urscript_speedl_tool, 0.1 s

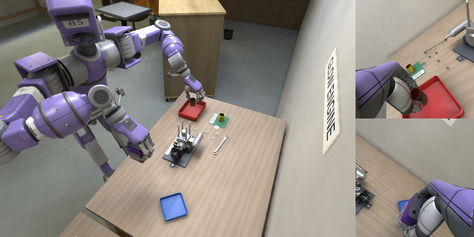R -131 569 469, -1 100 0, 88 0 -47, 50, tips 15 13 124, 21 79 125, 4 79 125, -13 79 121. L 76 708 921, -1 100 0, -88 -1 47, 30, tips 15 -29 125, 21 -68 126, 4 -79 125, -12 -80 122. Base. Camera 796, 0 68 74, 100 1 0

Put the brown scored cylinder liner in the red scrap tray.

speedl(in_tool([0.000, 0.000, 0.000, 0.00, 0.00, 0.00]), a=5) # right
rq_move(161) # right
set_thumb([0.000, 0.000, 0.000]) # right
set_index([0.000, 0.000, 0.000]) # right
set_middle([0.000, 0.000, 0.000]) # right
set_ring([0.000, 0.000, 0.000]) # right
speedl(in_tool([0.004, -0.003, 0.038, 0.00, 0.00, 0.00]), a=5) # left
rq_move(214) # left
set_thumb([0.000, 0.000, 0.000]) # left
set_index([0.000, 0.000, 0.000]) # left
set_middle([0.000, 0.000, 0.000]) # left
set_ring([0.000, 0.000, 0.000]) # left
set_base([0.000, 0.000, 0.00])
